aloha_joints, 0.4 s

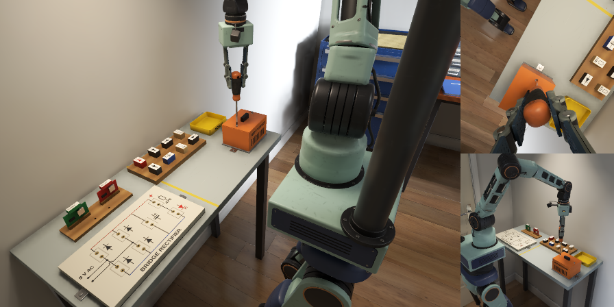R joints 81 32 63 104 -32 63 -142, 422 -249 269, 2 0 -100, 69 72 2, 33. Torso joints 423. Base. Camera -75 551 655, 45 -67 -59, -85 -53 -4
[1.408, 0.559, 1.105, 1.814, -0.551, 1.099, -2.485, 0.24, 0.423, 0.000, 0.000, 0.000]

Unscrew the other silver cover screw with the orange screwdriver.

[1.423, 0.542, 1.121, 1.799, -0.527, 1.123, -2.498, 0.17, 0.423, 0.000, 0.000, 0.000]
